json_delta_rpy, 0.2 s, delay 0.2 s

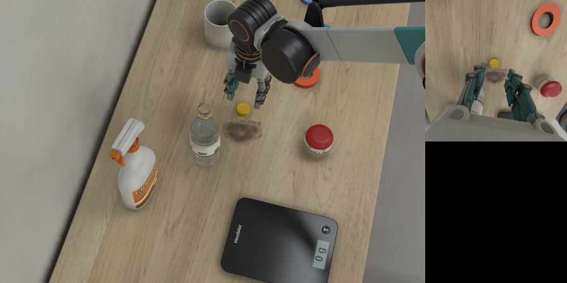R 643 -343 101, 0 1 -100, -99 11 0, 50. Camera 505 456 1417, 12 -45 -89, -97 -26 0

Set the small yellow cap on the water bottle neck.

{"arm": {"position": {"x": 0.6, "y": -1.2, "z": -5.0}, "rotation": {"roll": 0.2, "pitch": -0.2, "yaw": 0.8}}}
